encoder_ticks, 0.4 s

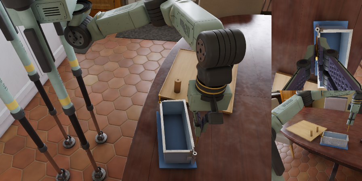R joints 18 110 89 67 72 99 9, 588 -488 956, 0 1 -100, -99 11 0, 3. Torso joints 592. Base. Camera 428 -818 1431, 0 72 -69, 100 -7 -7
2254,3303,3057,2811,2864,3180,2153,3,592,0,0,2048

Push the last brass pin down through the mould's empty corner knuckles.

2270,3295,3066,2805,2873,3167,2139,0,592,0,0,2048
